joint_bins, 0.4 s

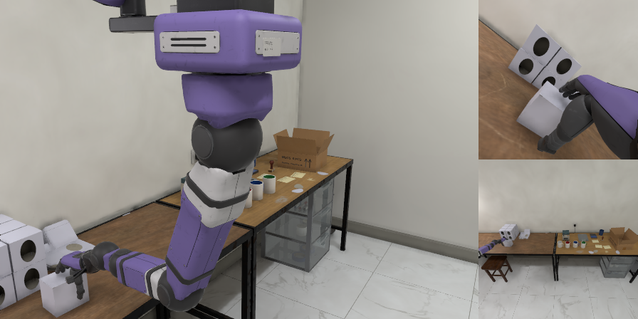R joints 12 17 70 -7 -28 0, 643 -91 102, 38 -3 -92, 92 -8 38, 93, tips 15 -10 122, 21 104 119, 4 103 124, -13 105 119, -28 102 98. Torso joints 333. Base. Camera -370 530 788, 53 -81 -27, -84 -55 0

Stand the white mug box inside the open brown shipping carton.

124 182 73 132 80 127 255 128 128 128 128 128 128 128 129 128 128 128 128 128 128 128 128 128 128 128
